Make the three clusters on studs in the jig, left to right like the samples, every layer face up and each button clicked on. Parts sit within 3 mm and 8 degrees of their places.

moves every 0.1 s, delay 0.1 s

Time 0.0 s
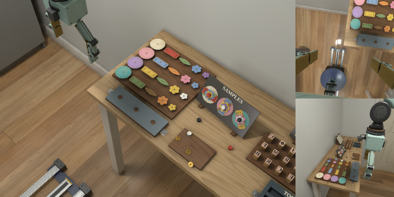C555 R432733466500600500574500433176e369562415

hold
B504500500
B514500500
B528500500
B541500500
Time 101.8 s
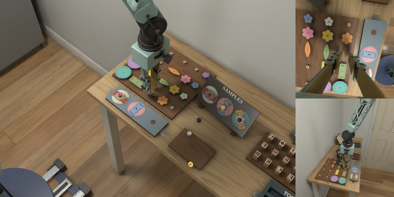C555 R499783461500600500432499426029e445595439

R500511500
R500511500
R500510500
R500507500
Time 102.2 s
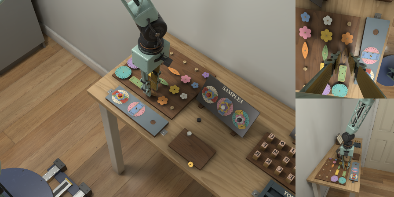C555 R499787461499600500432499426029e447598440

R500504500
hold
R499500500500500499489
hold
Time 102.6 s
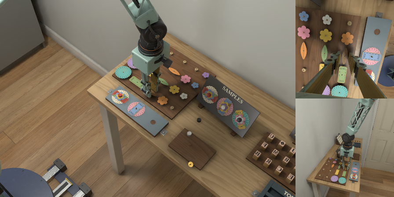C555 R499789461500600500432500426029e448600440

R500500500
hold
hold
hold
R500496500500500500496
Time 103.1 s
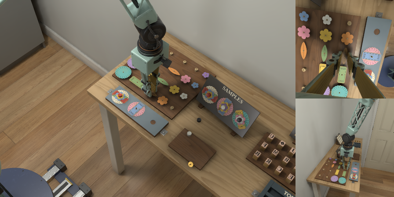C555 R499789461500600500432500426020e448600440

R500492500
R500487500
R499486499500498501500
R497489496500494501500
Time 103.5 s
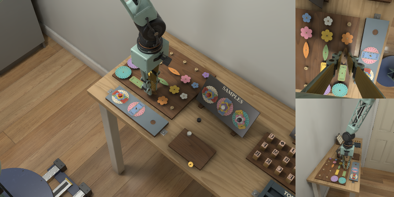C555 R499785461501600500433500426020e446597440

R494494492500488501500
R491499487500482500500
R488500483500477500500
R486500481500474500500
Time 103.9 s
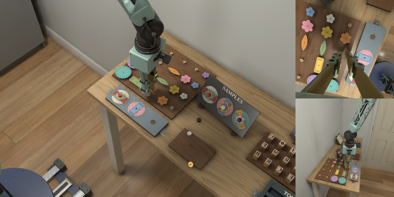C555 R496783457500600500449500414020e445594437

R485500481500472501500
R486500481499472501500
R487501481499473501500
R487503481499474500500
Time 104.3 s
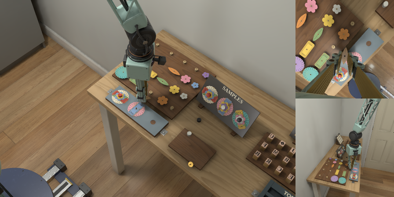C555 R490783449500600500487500401020e444591433

R488505482500475500500
R489506486500479500500
R491506489499484501500
R495505494499491501500
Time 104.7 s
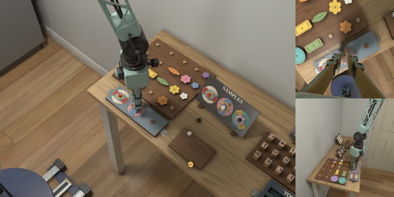C555 R485785442501600501521501402020e445590429

R498503497499496501500
hold
hold
R499501500
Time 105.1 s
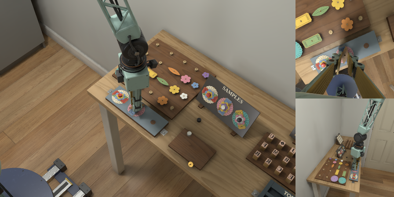C555 R484786441500600500527500404020e445591428

R498502500
R499505500
R499506500
R500506500
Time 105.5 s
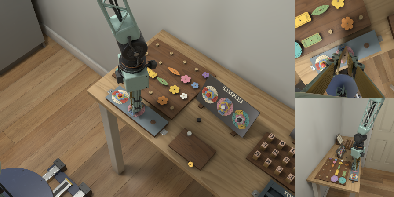C555 R484787441500600500526500404020e446591429

R500504500
hold
hold
hold
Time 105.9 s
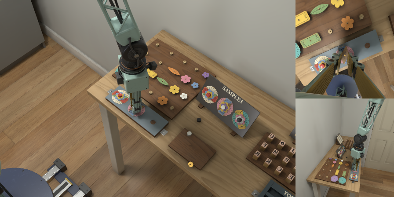C555 R484788441500600500526500404020e447592429

hold
R500500500499500501500
R500500500498500502500
R500500500498500502500
hold
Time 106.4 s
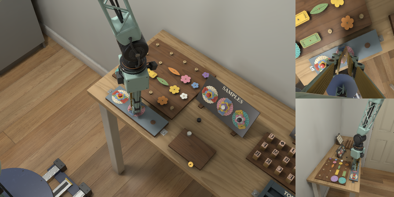C555 R484788441498600499526499404020e447593429

hold
R499501500
R499501500500500499500
R500501500501500498500
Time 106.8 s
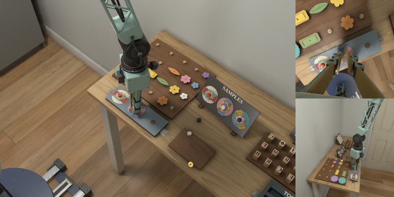C555 R484788441498600498526499404020e447593430

R500500500501500498500
hold
hold
R500500500500500500510
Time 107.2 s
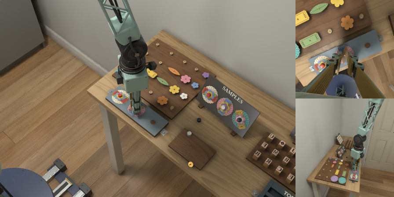C555 R483789441500600499526499404020e447593430

R500500500500500500505
hold
hold
hold
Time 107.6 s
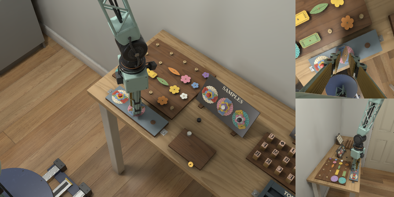C555 R483789441500600499526499404028e447593430

hold
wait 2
R500496500
R500492500
R501487500
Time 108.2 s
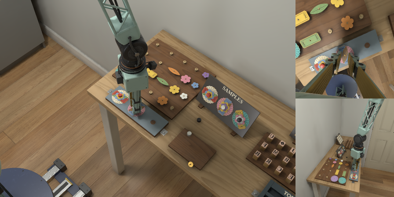C555 R484788441500600499526499404025e446592430

R503485501500501500523
R508488505500506500500
R515495509500512500500
R526500515500519500500
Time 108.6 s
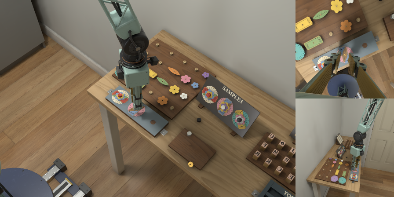C555 R486782442500600499521499402035e444588429

R533500519500524500500
R537500522500526500500
R538500522501527499500
R538500521501527498500
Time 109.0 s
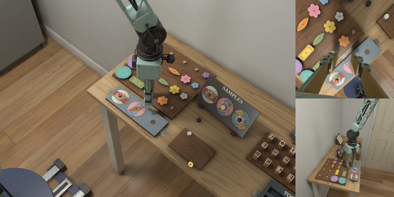C555 R499782450499600498486498401048e446593432

R538500521501527498500
R537500522501527498500
R534501520501525499500
R528500517501520498500
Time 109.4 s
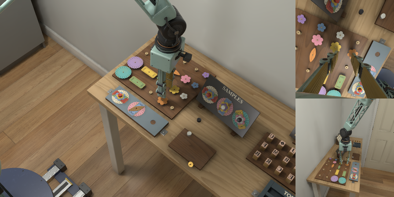C555 R515782459499600499449498414048e451601435

R521501512501515498500
R512500508501509498500
R506500503501504498500
hold
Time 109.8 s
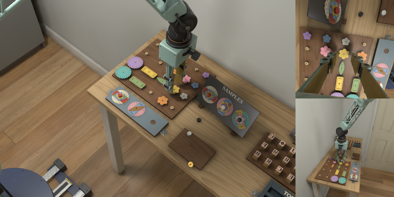C555 R523782464499600499433499426048e454606438

R501499500501500499500
R500500500
hold
hold
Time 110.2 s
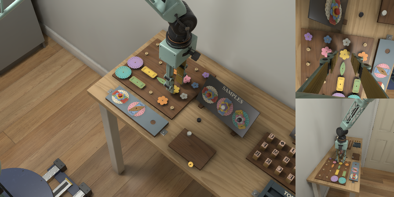C555 R523782464500600500433500426048e454606437

hold
R500502500
R500504500
R500508500
R500511500
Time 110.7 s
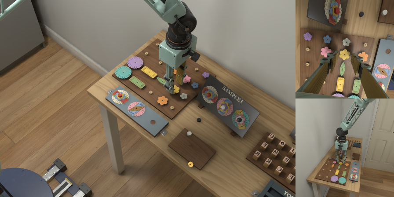C555 R523783464500600500433500426048e454607437

R500511500
R500509501
R500506500
R500505500
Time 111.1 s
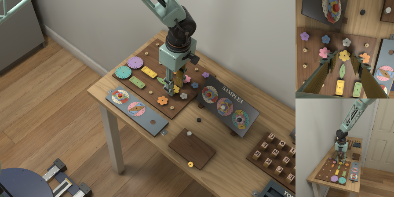C555 R523788464500600500433500426048e455610438

hold
hold
R500500500500500500489
hold
hold
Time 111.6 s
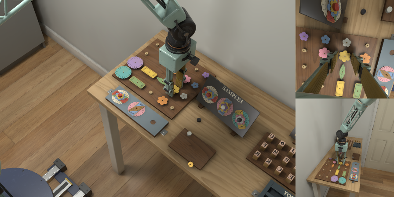C555 R523789464500600500433500426048e456610438

hold
R500500500500500500496
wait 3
R500496500
R500492500
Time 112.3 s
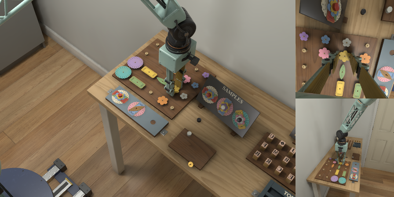C555 R523789464500600500433500426039e456610438

R499486500
R498485499500499500500
R494488497500494500500
R489494493500488501500
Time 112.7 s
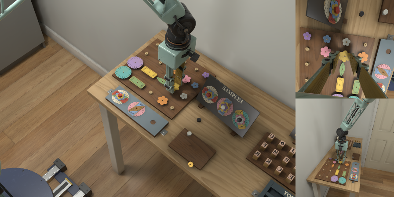C555 R522783464500600500434501425039e454607438

R483499489499480501500
R478499487499475501500
R474500486500473500500
R473500484500472500500
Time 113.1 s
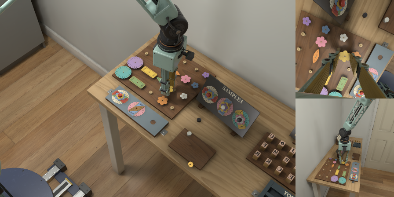C555 R515782459500600500459500409039e451602436

R473500484500471501500
R474499484499471501500
R474500484499471502500
R474500484499471501500
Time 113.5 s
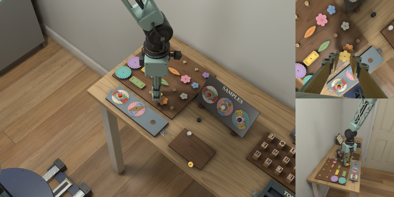C555 R504782453501600501501501400039e448596433

R474500484499471501500
R474502484499471501500
R475503485499473501500
R476505486499474501500
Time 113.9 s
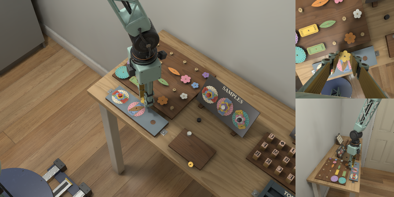C555 R493783446501600501542500409039e445591430

R480506489499479501500
R485507492499484501500
R491505495500490501500
R496503497500495501500
